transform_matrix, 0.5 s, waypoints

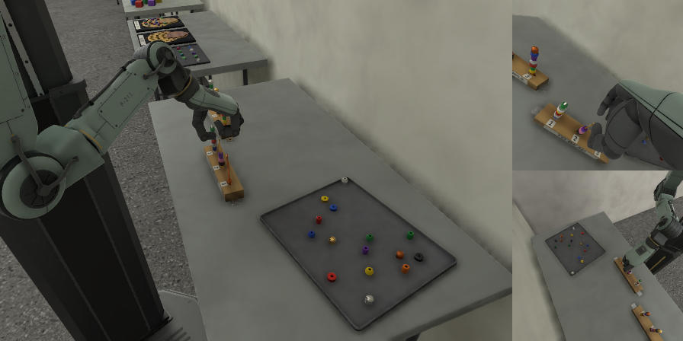R 12 379 118, 0 0 -100, 39 92 0, 8, tips 22 37 128, 23 76 130, 8 52 89, -13 48 80. Base. Camera 635 -65 594, -59 53 -61, 69 73 -3
matrix: -0.919 0.394 0.000 0.012 0.394 0.919 0.001 0.379 0.001 0.001 -1.000 0.118; gripper: 0.008; thumb: 0.022 0.037 0.128; index: 0.023 0.076 0.130; middle: 0.008 0.052 0.089; ring: -0.013 0.048 0.080
base: 0.000 0.000 0.000

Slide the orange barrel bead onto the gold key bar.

matrix: -0.917 0.398 -0.002 0.165 0.398 0.917 0.000 0.393 0.002 -0.001 -1.000 0.132; thumb: 0.022 0.036 0.129; ring: -0.013 0.049 0.079
